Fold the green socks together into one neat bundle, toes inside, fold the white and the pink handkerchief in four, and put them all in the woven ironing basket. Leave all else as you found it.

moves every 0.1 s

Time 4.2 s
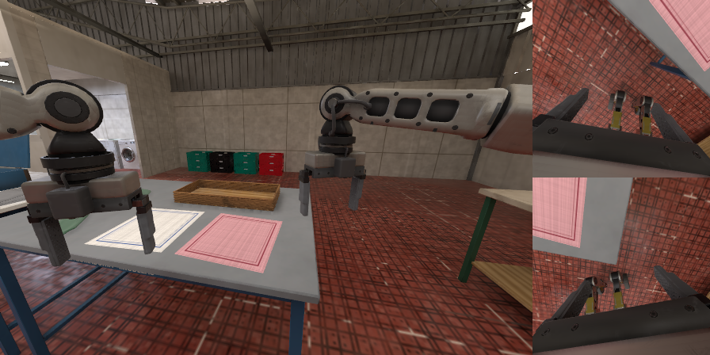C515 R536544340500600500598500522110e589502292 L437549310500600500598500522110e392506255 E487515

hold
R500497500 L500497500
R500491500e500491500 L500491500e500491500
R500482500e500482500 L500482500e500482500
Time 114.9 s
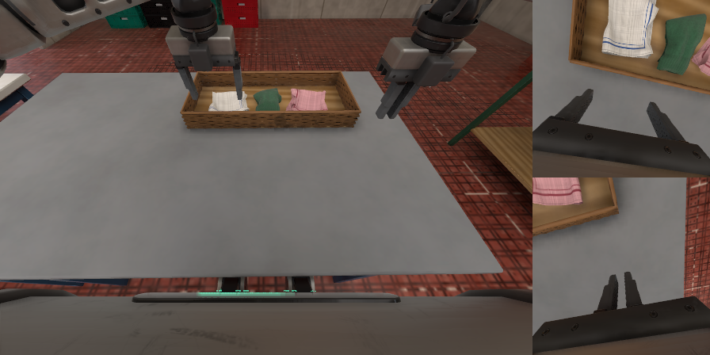C556 R564560330500600501600500501013e614510277 L469561347500600510600500500095e411517301 E500556

L457500463494500500500
L460499465494500500500
L467499471495500500500e471499476
L475500478496500500500
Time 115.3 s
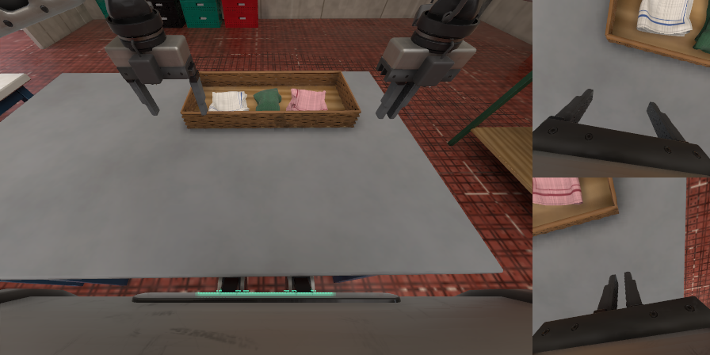C556 R564560330500600501600500501013e614510277 L452560332500600503600500500095e395519289 E500556

L486501488
L495501496
hold
hold
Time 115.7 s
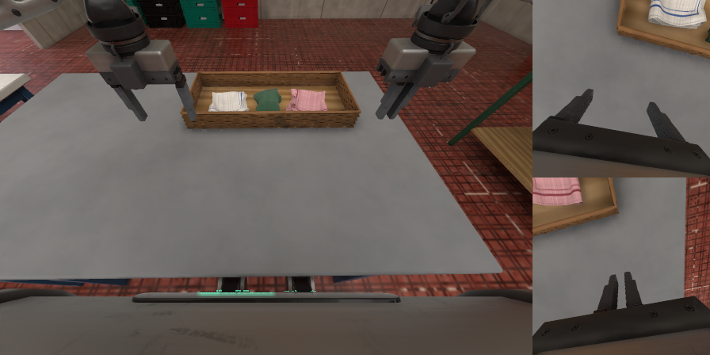C556 R564560330500600501600500501013e614510277 L449560329500600501600500500095e391519286 E500556

hold
hold
hold
hold
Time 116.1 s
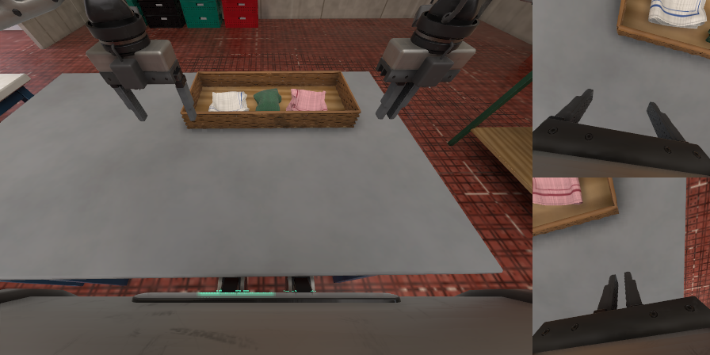C556 R564560330500600501600500501013e614510277 L449560329500600501600500500095e391519286 E500556

hold
hold
hold
hold
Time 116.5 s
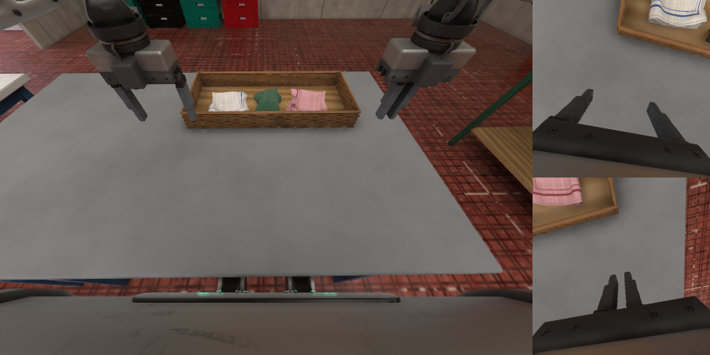C556 R564560330500600501600500501013e614510277 L449560329500600501600500500095e391519286 E500556

done
